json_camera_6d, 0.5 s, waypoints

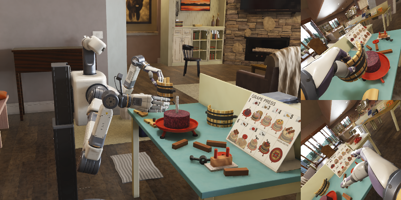R 31 -2 1444, 62 1 78, 77 12 -62, 96, tips 15 -12 123, 21 106 124, 4 106 125, -13 107 122, -28 104 102. L 47 -105 2080, 23 97 -8, -88 24 42, 4, tips 17 -37 124, 22 -59 125, 5 -53 124, -12 -52 121, -28 -60 108. Base. Camera 714, 0 -97 -25
{"right": {"position": [0.031, -0.002, 1.444], "rotation": [0.104, -0.992, -0.065, 0.774, 0.122, -0.622], "gripper": 0.096, "thumb": [0.015, -0.012, 0.123], "index": [0.021, 0.106, 0.124], "middle": [0.004, 0.106, 0.125], "ring": [-0.013, 0.107, 0.122], "little": [-0.028, 0.104, 0.102]}, "left": {"position": [0.047, -0.105, 2.080], "rotation": [-0.424, 0.032, -0.905, -0.875, 0.243, 0.418], "gripper": 0.004, "thumb": [0.017, -0.037, 0.124], "index": [0.022, -0.059, 0.125], "middle": [0.005, -0.053, 0.124], "ring": [-0.012, -0.052, 0.121], "little": [-0.028, -0.060, 0.108]}, "base": [0.000, 0.000, 0.000]}

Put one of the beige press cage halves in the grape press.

{"right": {"position": [0.031, -0.002, 1.445], "rotation": [0.103, -0.993, -0.065, 0.774, 0.121, -0.621], "gripper": 0.096, "thumb": [0.015, -0.012, 0.123], "index": [0.021, 0.106, 0.124], "middle": [0.004, 0.106, 0.125], "ring": [-0.013, 0.107, 0.122], "little": [-0.028, 0.104, 0.102]}, "left": {"position": [0.031, -0.005, 2.029], "rotation": [-0.701, -0.045, -0.712, -0.710, 0.140, 0.690], "gripper": 0.000, "thumb": [0.016, -0.074, 0.103], "index": [0.019, -0.035, 0.114], "middle": [0.005, -0.042, 0.119], "ring": [-0.011, -0.047, 0.119], "little": [-0.028, -0.060, 0.108]}, "base": [0.000, 0.000, 0.000]}
